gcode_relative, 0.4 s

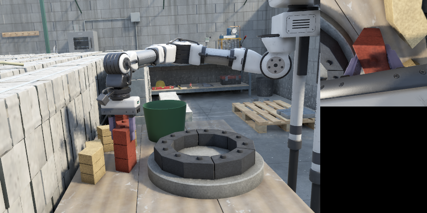R 741 316 109, 0 0 -100, 100 -4 0, 50. Base. Camera 455 1151 389, 19 -96 -22, -98 -18 -5

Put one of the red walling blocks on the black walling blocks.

G91 G1 X0.0 Y0.0 Z7.6 A0.0 B0.0 C0.0 S36.9
